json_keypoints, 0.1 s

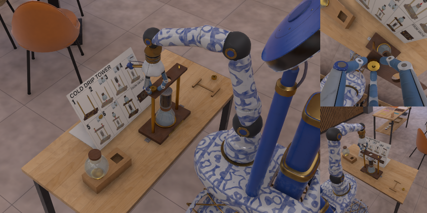R 470 30 302, 0 0 -100, 5 -100 0, 35, tips 0 -25 147, 22 13 147, -22 13 147. Base. Camera -211 1041 1435, 38 -59 -71, -84 -55 1
{"arm": {"points": [469.8, 30.2, 422.0, 468.0, 57.8, 302.1, 471.0, 2.7, 302.0], "thumb": [0.0, -25.5, 146.6], "index": [22.2, 13.0, 146.6], "middle": [-22.4, 12.6, 146.5]}, "base": [0.0, 0.0, 0.000]}

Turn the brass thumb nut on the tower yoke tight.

{"arm": {"points": [469.9, 30.4, 421.8, 454.2, 53.4, 301.8, 484.9, 7.2, 301.8], "thumb": [0.0, -25.7, 146.7], "index": [22.0, 13.0, 146.7], "middle": [-23.3, 13.1, 147.0]}, "base": [0.0, -0.1, 0.000]}
